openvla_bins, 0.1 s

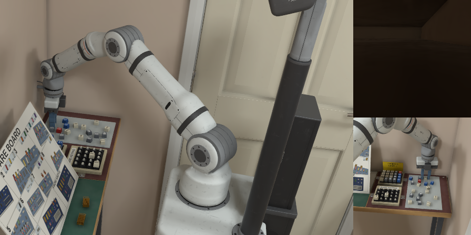R -461 20 1747, -14 85 50, -8 -51 85, 24. Base. Camera 977, 13 -85 -51

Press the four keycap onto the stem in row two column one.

128 129 128 128 128 128 0 128 128 128
